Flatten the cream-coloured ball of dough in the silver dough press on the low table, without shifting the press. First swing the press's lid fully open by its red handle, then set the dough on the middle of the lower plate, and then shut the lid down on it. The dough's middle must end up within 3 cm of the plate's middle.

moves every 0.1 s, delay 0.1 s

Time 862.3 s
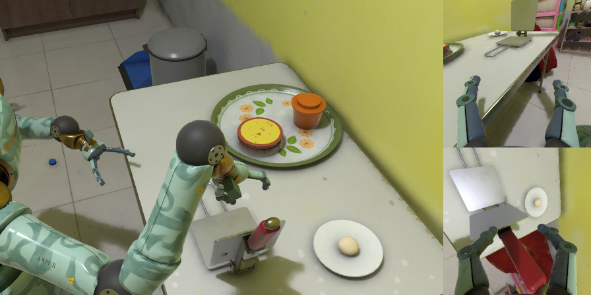C542 R510640376542587527588454512048t500471597i500530597e462652339 L438688439580519443440516422083t500550596i500451597e345692483

hold
hold
R497500513504506498500t500496500i500504500e500499499
R497501526508512497500e500498499
R503509532512517496500i500503500e500500499
R511518533515522495500e500508503
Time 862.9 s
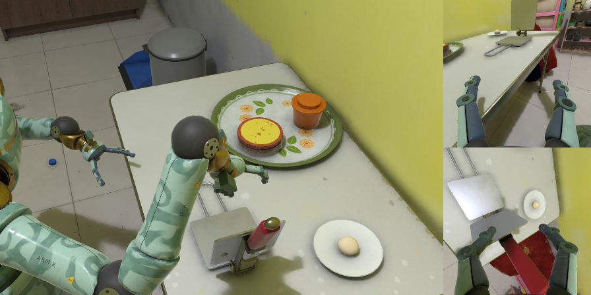C542 R509641383548583528587451497054t500467597i500533597e462652339 L438688439580519443440516422083t500550596i500451597e345693483

R518524530516524495500e501517511
R523529527516524495500e501522516
R526532523517524495500e501527521
R528532520517524494500e500529524
R528531516516525494500
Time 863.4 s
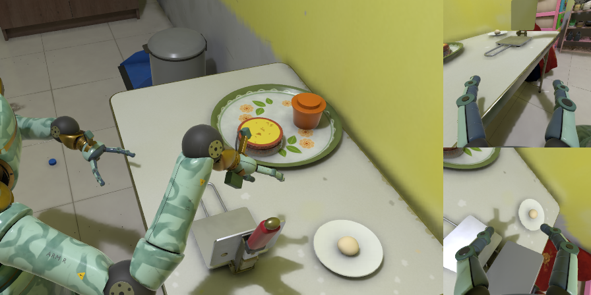C542 R522656398568569525568452445056t500467597i500533597e462664348 L438689439580519443440516422083t500550596i500451597e345693483

R528529511516525494500
R528527505517524494500
R528525499517524495500
R527523492516525495500
R527520486516525494500
